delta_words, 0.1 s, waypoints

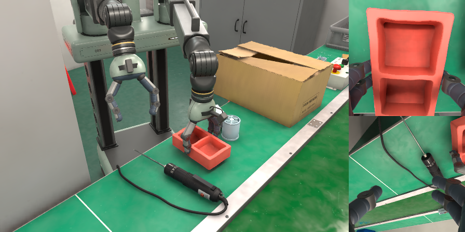R -105 393 645, 16 89 -44, 94 -1 33, 72, tips 0 -45 145, 12 44 147, -12 44 147. L 70 525 690, 0 100 0, -75 0 -66, 86, tips 0 52 146, 12 -51 147, -12 -51 147. Camera 575, -1 53 85, 100 1 0

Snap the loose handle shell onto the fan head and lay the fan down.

R right 0 tipright 1 open 1t500500500i500502500m500500500 L up 7 cw 36 close 14t500489500i500508500m500508500
